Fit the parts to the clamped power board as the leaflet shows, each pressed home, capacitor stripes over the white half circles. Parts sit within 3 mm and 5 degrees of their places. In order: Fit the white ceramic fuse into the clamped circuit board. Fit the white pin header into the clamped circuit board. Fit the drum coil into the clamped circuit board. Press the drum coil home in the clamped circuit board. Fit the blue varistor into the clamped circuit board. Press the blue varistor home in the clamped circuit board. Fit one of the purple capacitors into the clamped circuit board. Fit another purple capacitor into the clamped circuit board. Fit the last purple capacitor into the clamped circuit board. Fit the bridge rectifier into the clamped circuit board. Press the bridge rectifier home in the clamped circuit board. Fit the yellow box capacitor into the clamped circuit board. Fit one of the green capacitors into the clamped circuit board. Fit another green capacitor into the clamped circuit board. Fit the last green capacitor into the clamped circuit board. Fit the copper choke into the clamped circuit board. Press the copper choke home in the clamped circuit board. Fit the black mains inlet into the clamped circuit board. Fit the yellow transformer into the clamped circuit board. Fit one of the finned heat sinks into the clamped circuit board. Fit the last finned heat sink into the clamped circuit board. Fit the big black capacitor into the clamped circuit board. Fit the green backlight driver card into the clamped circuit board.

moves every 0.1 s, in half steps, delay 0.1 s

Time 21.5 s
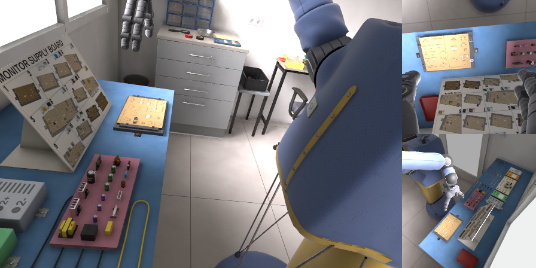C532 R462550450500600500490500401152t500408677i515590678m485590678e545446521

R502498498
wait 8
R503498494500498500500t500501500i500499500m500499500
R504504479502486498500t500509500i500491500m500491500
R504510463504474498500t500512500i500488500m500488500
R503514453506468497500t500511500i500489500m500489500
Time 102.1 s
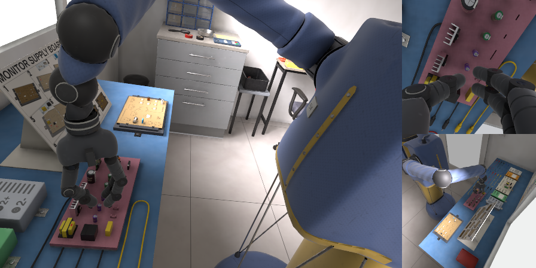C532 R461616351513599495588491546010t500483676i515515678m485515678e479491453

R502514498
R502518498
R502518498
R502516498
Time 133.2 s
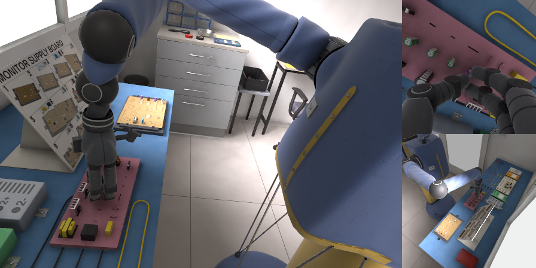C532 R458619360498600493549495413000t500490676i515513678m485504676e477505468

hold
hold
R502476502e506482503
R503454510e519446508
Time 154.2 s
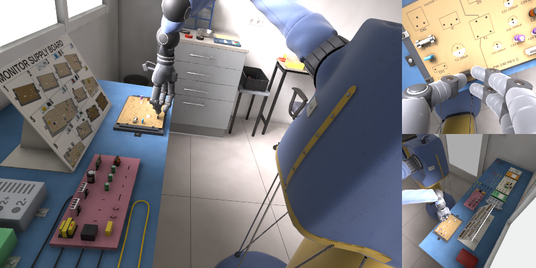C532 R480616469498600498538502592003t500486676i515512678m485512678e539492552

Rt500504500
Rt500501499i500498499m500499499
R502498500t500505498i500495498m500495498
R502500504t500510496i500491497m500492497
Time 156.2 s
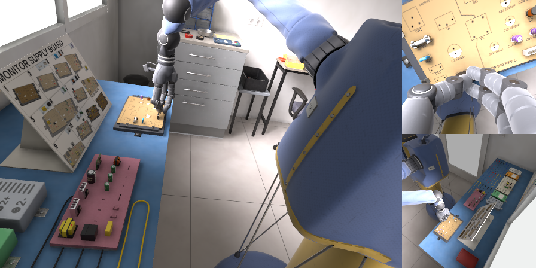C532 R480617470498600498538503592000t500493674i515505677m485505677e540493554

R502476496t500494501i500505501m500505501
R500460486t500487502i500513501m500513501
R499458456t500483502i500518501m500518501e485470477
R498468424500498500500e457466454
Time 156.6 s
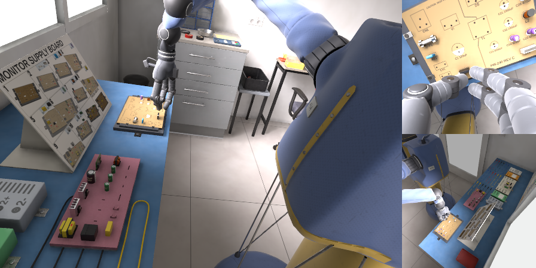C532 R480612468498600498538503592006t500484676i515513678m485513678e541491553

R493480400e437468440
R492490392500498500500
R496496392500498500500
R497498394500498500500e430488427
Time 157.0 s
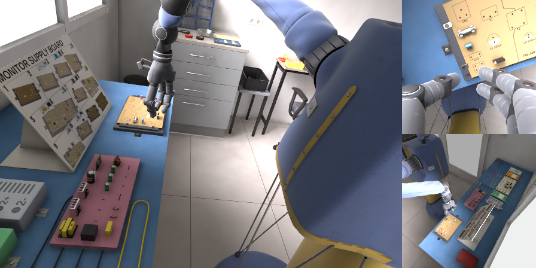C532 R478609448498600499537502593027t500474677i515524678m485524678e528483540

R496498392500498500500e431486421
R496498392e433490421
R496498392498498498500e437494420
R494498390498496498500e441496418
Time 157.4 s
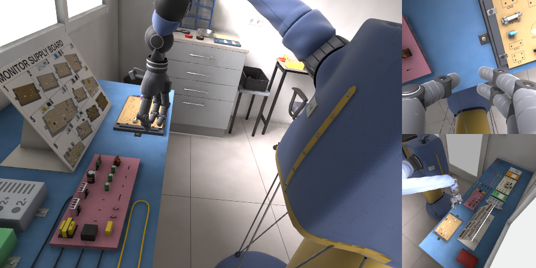C532 R477609425499600499536501593028t500474677i515524678m485524678e512479521

R494498392e444498413
R495496394500498500500
R497496394
R496498392500496502500
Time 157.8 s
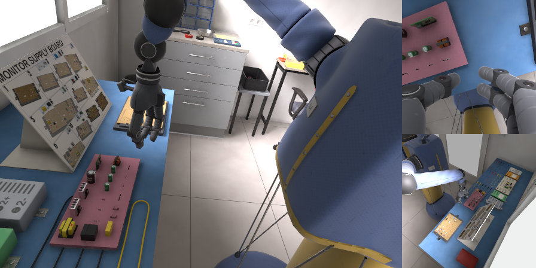C532 R476609402500600499534501594028t500474677i515524678m485524678e500477501

R496500392e460502408
R494498392498498500500e466502407
R496496392498498500500e470504407
R496498392500498500500e470510407
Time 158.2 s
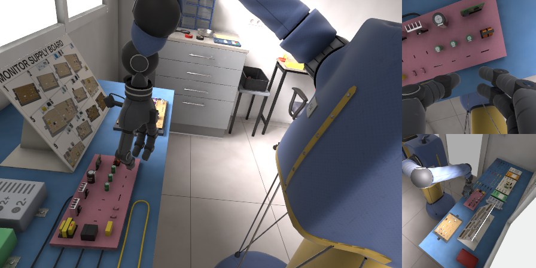C532 R475609379500600500532500595028t500474677i515524678m485524678e491477479

R496500392500498500500e474512404
R494500392e478510406
R495504398498498500500e482514409
R498510404
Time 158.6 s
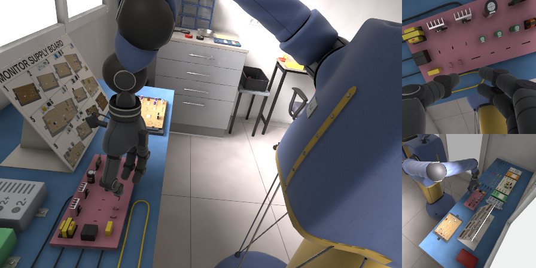C532 R473609356500600500531500595028t500474677i515524678m485524678e485478457

R499518418500498502500
R497524436500498502500
R499530458
R500530480
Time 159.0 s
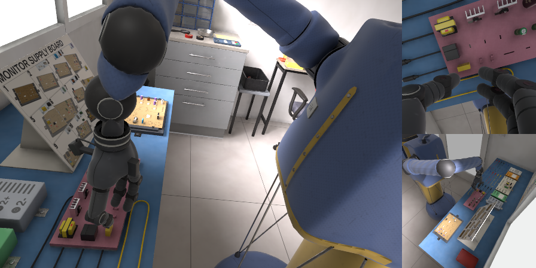C532 R472614340500600501530499596028t500474677i515524678m485524678e483482439

R501516494
hold
hold
hold
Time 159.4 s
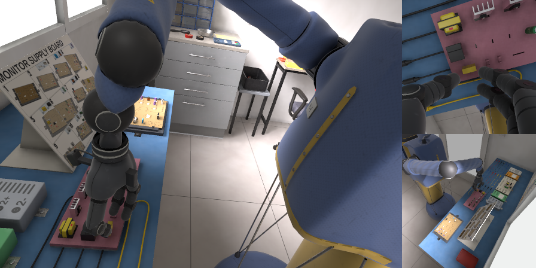C532 R472617338500600500530500596028t500474677i515524678m485524678e481485437

R500504500
R498508500500502500500
R500512500
R502514498
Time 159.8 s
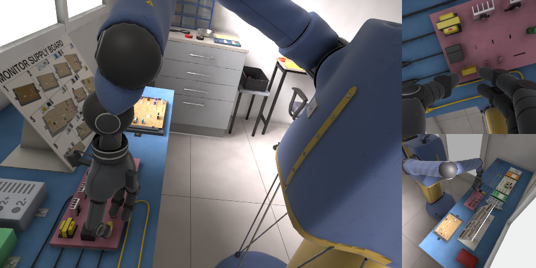C532 R472618339500600500530500595028t500474677i515524678m485524678e481486437

R502516498
R502514500
R502510500
R502506500
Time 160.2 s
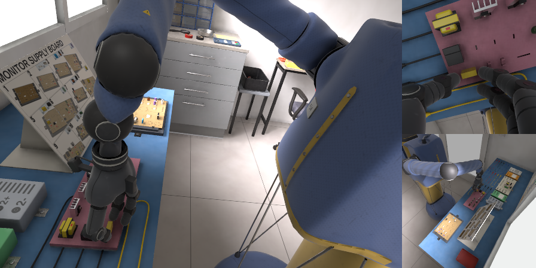C532 R472622339500600500530500595028t500474677i515524678m485524678e480489436

R500502498
hold
R502498498
Rt500505500i500495500m500495500
Rt500506500i500494500m500494500
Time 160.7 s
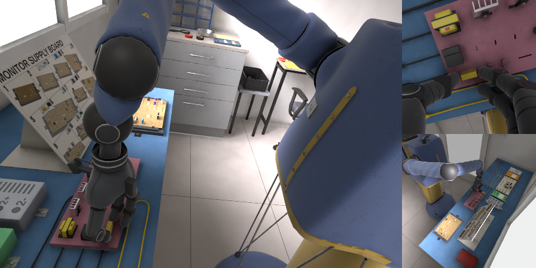C532 R472623338500600500530500595028t500474677i515524678m485524678e479489436

Rm500494500
Rt500501500i500499500m500494500
Ri500499499m500494499
Rm500494499
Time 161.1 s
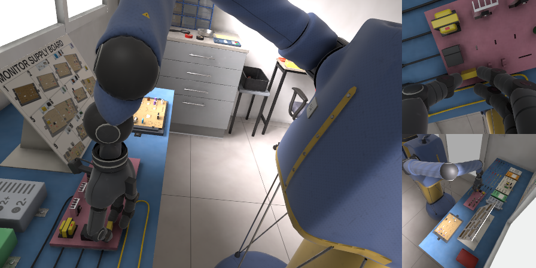C532 R472623338500600500530500595019t500478677i515521679m485518679e479489436

Rm500494499
Rm500495500
Rm500496500
Rm500496500
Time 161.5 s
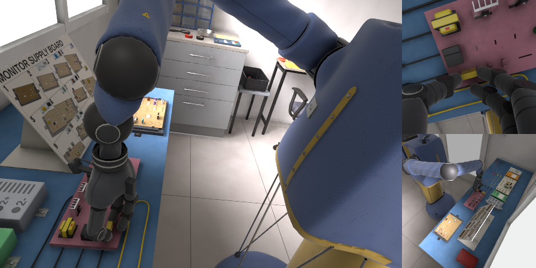C532 R472623338500600500530500595016t500478677i515521678m485511678e479489436

Rt500505498i500496499m500498499
Rt500513495i500490497m500493497
Rt500520491i500484494m500489494
Rt500521491i500482493m500488494
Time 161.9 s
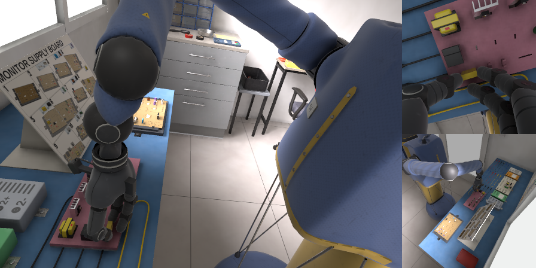C532 R472623338500600500530500595012t500480676i515521678m485507677e479489436

Rt500518492i500480492
Rt500516494
Ri500478492
R502496500
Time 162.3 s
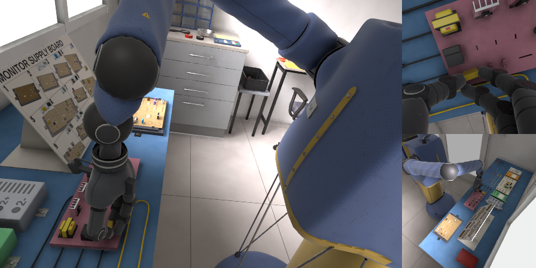C532 R472623338500600500530500595004t500483675i515523679m485497672e479489436

R502492500
R502486500
R502482500
R502478500
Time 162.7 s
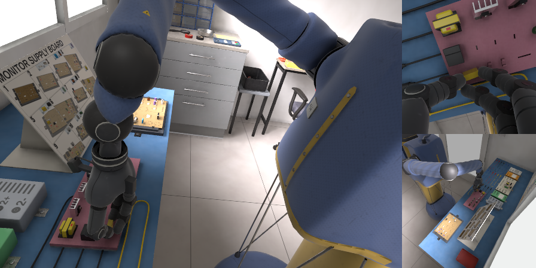C532 R472621338500600500530500595004t500484675i515523679m485497672e480489436

R502476498
R502484498
hold
hold
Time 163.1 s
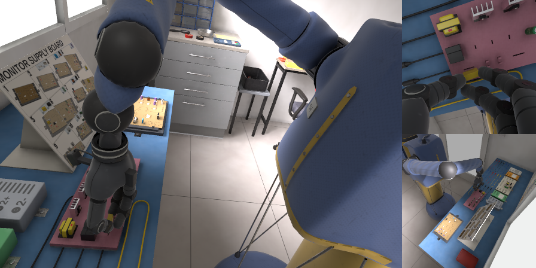C532 R472617339500600500530500595004t500484675i515523679m485497672e481486437

Rt500515494i500477491
hold
R502486502e505490506
R503466508e509476513
R503454530e514468535
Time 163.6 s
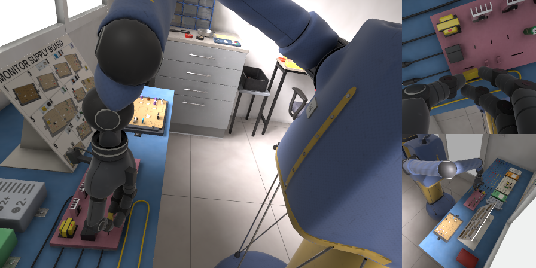C532 R472616339500600500530500595004t500484675i515523679m485497672e481485437

R503456564
R502470592502502500500
R504484606
R504492610504502500500
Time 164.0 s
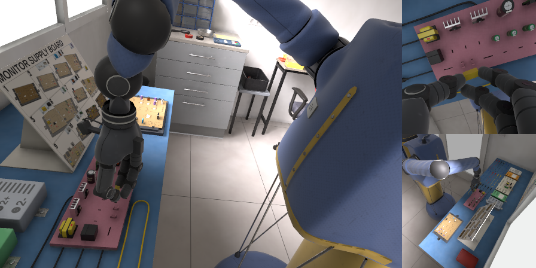C532 R472608354499600500531500595004t500484675i515523679m485497672e485479450

R504496612e520490592
R504498610504502500500e524490590
R504498608506502499500e526494588
R504498610e530496589
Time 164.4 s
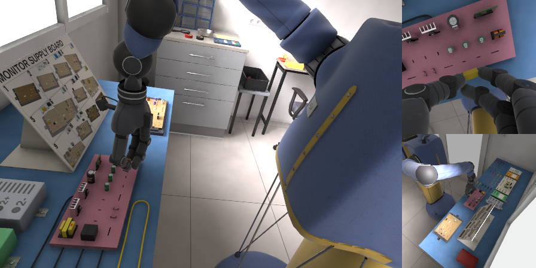C532 R473608379499600502532498595004t500484675i515523679m485497672e489476471

R504498612506502499500e534496591
R504498610e536498589
R504498610506502499500t500514494i500476490e540500588
R504496610e543500586
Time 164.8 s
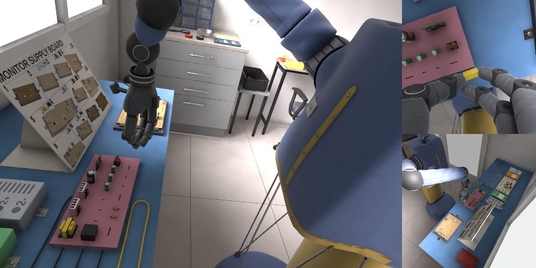C532 R473608403499600504533496594004t500484675i515523679m485497672e497475492

R504496610504502500500e547502583
R504498610506502499500
R504498610
R503500606
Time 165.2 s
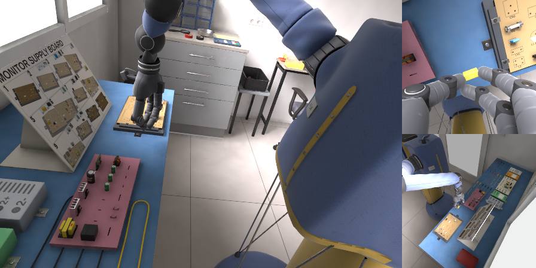C532 R474608428500600507535494594004t500483675i515523679m485497672e507475511

R505506606504502500500e552514575
R504518596e543518560
R504530572504500502500
R503538544504500502500
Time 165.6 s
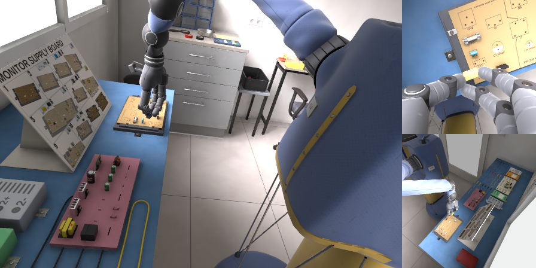C532 R474611450500600508535493593004t500483675i515523679m485497672e519478527

R502538518
R500528502
hold
hold
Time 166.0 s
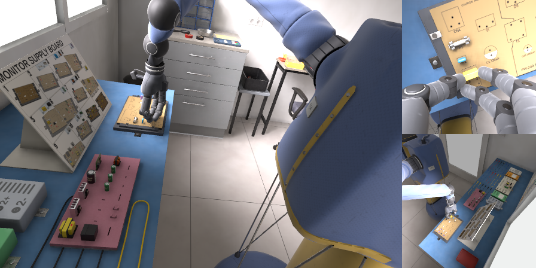C532 R474618454500600509535491593004t500483675i515523679m485497672e519484531

hold
hold
R502500498
R502502498498500498500
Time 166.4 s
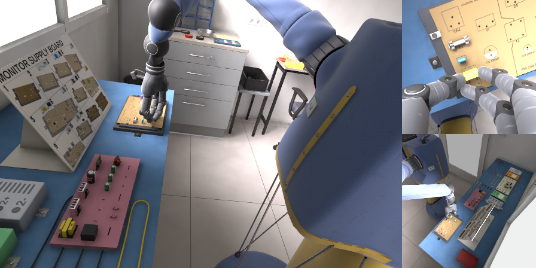C532 R474618454499600509535491593004t500483675i515523679m485497672e518484531

R502502498
R502502500
R502502498t500513495i500475490
R502502498
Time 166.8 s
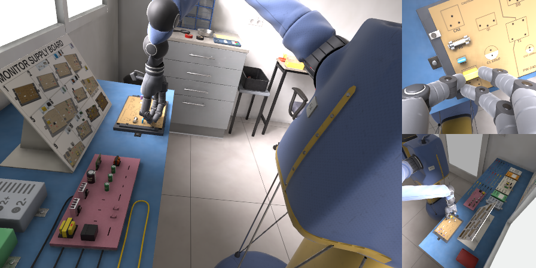C532 R474619454500600508535492593004t500483675i515523679m485497672e518485532

R502502498
hold
Rt500515494i500474489
R502498498
hold
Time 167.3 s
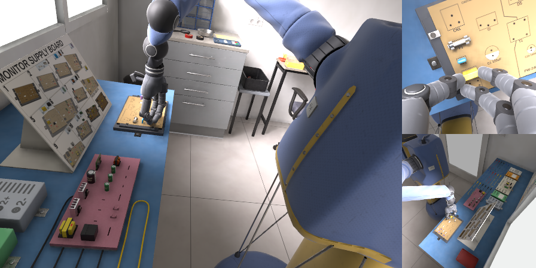C532 R474620454500600508535492593004t500483676i515523679m485497672e518485532

hold
R502500498
R502504498498500500500
R502506498
R502508498
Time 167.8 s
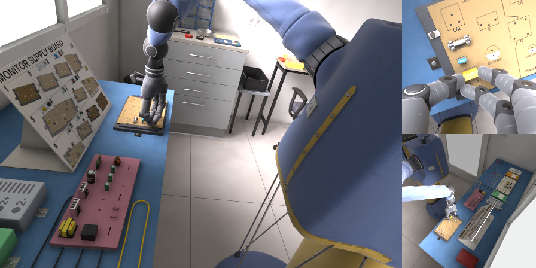C532 R474621454500600508535493593004t500483676i515522678m485497672e518486532

R502512498
R502514498
hold
Rt500518492i500479494m500498500
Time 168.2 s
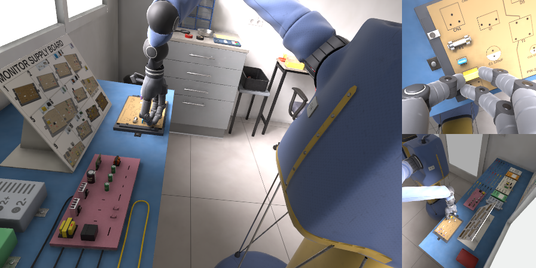C532 R474622454500600508535493593004t500484675i515523678m485497672e518487532

R502504500e500502500
R502498500
R502494500
R502492500
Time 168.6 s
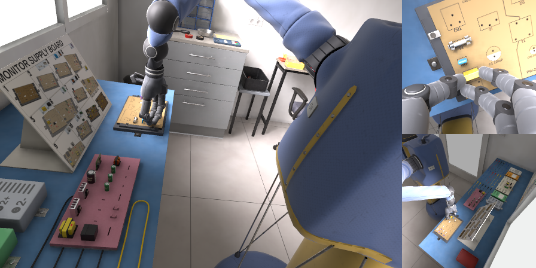C532 R474621454500600508535493593003t500484675i515524679m485497672e518486532

hold
R502494498
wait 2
R504494500t500509496i500489496m500499499
Rt500499500i500499500m500499500
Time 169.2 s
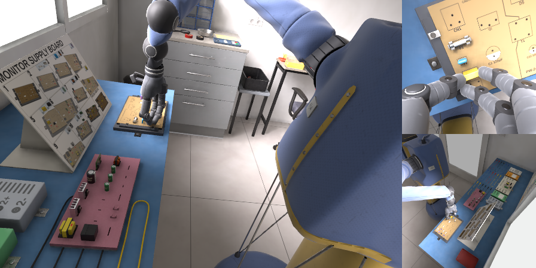C532 R474621454500600507535493593004t500484676i515523679m485497672e518486532

R504496502t500499500i500502500m500502500
R502492502t500498500i500503500m500503501
R502474498500504500500t500498500i500504500m500505501
R499456490500512500500t500495499i500505499m500513502
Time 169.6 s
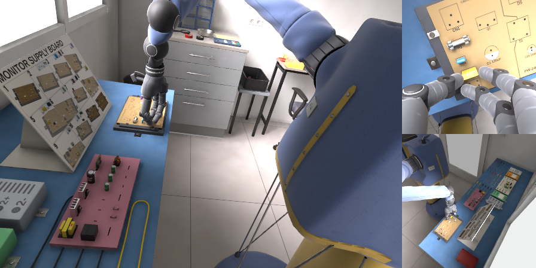C532 R474620454500600507536493593010t500480676i515525679m485498673e519485533

R494450462500528502500t500495500i500500499m500520504
R488456431500546502500t500503501i500492499m500515505e471476451
R482470407500560502500t500503501e451482433
R479482400500570502500t500504501i500494500e444496432
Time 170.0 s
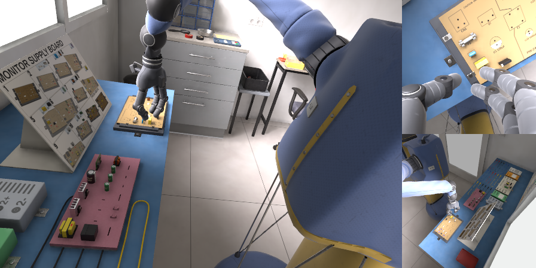C532 R472611445501600507558494581019t500478677i515524678m485516677e517480528

R481490401500574502500t500503500i500494500e443510436
R484494407498576502500t500504499i500498499m500498499e449514441
R484498411498576502500t500502500i500497500m500500499e452518447
R485498413498576502500m500501500e454522449
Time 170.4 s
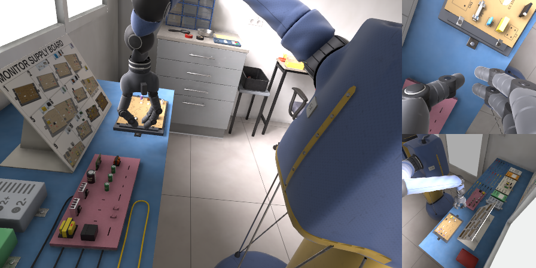C532 R468609424503600506592495538012t500482677i515518678m485516678e505480512

R485498413498574504500t500499500m500501500e458522448
R485498413498576504500e460524448
R487500415498576502500e462526450
R485498413498576504500
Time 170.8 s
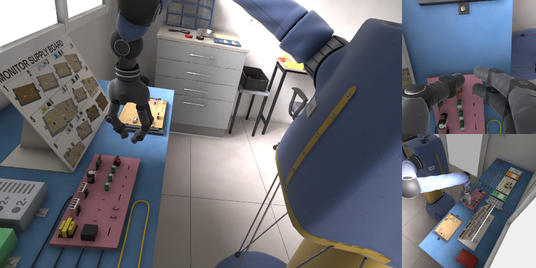C532 R464609406504600503598497482013t500482677i515517678m485517678e496484500

R484498411498574504500
R484498407498574502500
R482500403498572502500e462528432
R484504405500568504500e471504421
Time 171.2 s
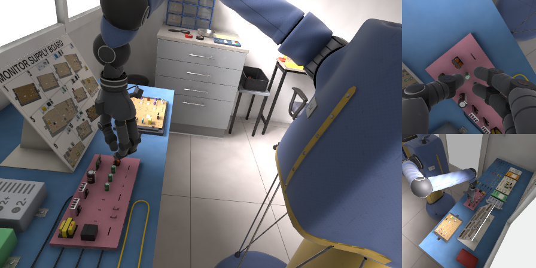C532 R461609386504600500574498433013t500482677i515517678m485517678e488489486

R487510415500558504500e481490422
R488516431498544502500e483504439
R493522456498530502500e484520467
R498526478498518502500
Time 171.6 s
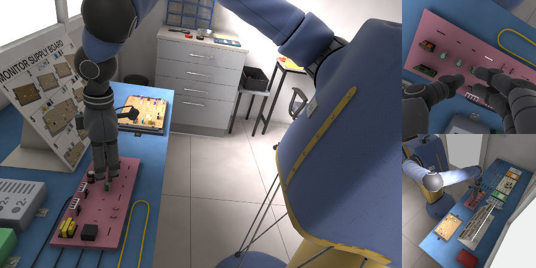C532 R457612370502600500542499409013t500482677i515517678m485517678e483489470

R499518490498508502500
hold
hold
hold
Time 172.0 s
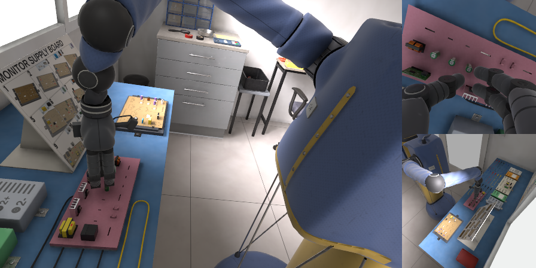C532 R457615368501600499537499407013t500482677i515517678m485517678e481492467

R504502500
R506508499
R504516500
R502518500
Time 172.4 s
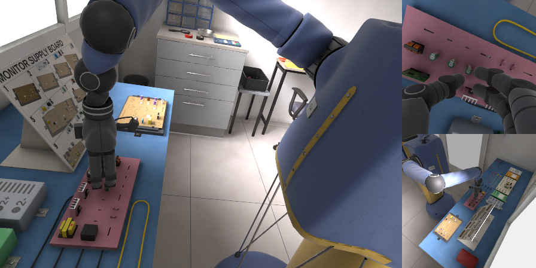C532 R457617368501600499537498407013t500482677i515517678m485517678e481493468

R502518498502500500500
R502516498
R502514498
R502510500
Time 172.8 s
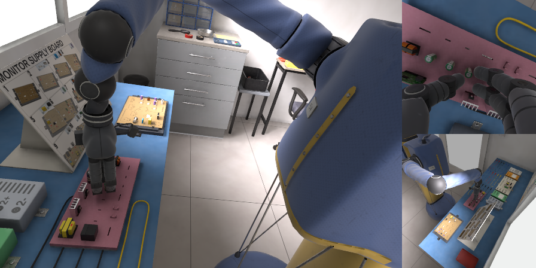C532 R457621368501600500537499407013t500482677i515517678m485517678e479496467

hold
hold
Rt500504500i500495500m500497501
Rt500505500m500496501
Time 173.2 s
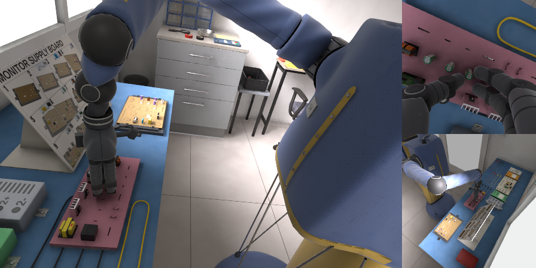C532 R457622368501600500537499407013t500482677i515517678m485517678e479497467

Rt500505500i500494500m500496500
Rt500501500i500499500m500494500
Rt500499500m500494500
hold
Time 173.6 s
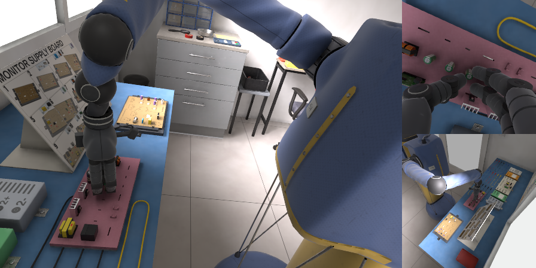C532 R457622368501600500537499407005t500485677i515514679m485511678e479497467

Rt500506498i500495498m500498498
Rt500514495i500489496m500493496
Rt500521490i500483493m500488493
Rt500520490i500481492m500488494
